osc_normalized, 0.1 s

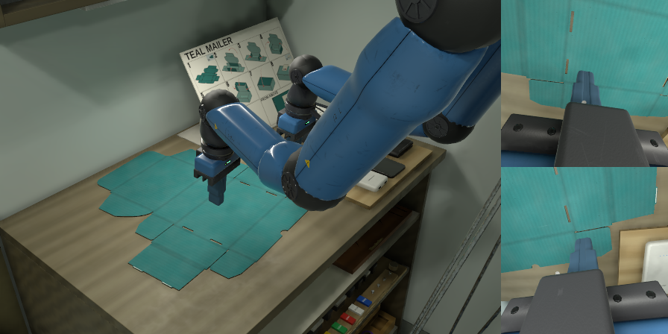R 557 -208 102, 12 4 -99, 7 -100 -4, 0. L 586 22 100, 13 -3 -99, 7 -100 4, 0. Base. Camera -90 706 774, 55 -65 -53, -77 -64 -1

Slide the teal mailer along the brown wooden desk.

[0.101, 0.083, -0.064, 0.002, -0.009, 0.012, 1.00, 0.043, 0.024, -0.061, -0.008, -0.019, 0.014, 0.99, 0.000, 0.000, 0.000]
